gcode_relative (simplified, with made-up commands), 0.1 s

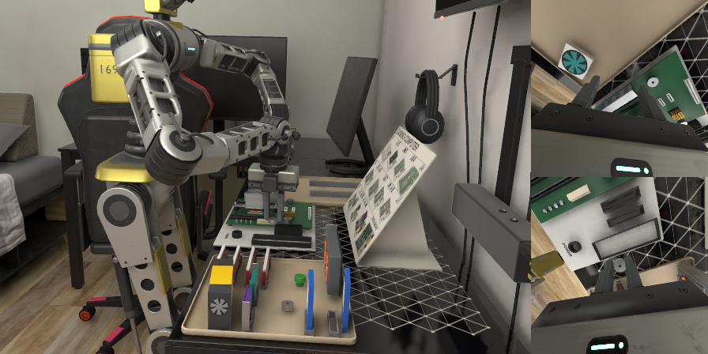R 341 -157 852, 2 13 -99, 99 -15 0, 20. L 330 214 838, 0 0 -100, 59 -81 0, 67. Base. Camera 392 -1267 1228, -6 97 -25, 100 7 2

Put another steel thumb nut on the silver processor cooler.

T1 G91 G1 X-1.2 Y25.9 Z2.7 A0.2 B0.0 C4.1 S0.4
T2 G91 G1 X-12.3 Y18.8 Z-3.9 A-0.1 B-0.1 C-5.1 S67.4
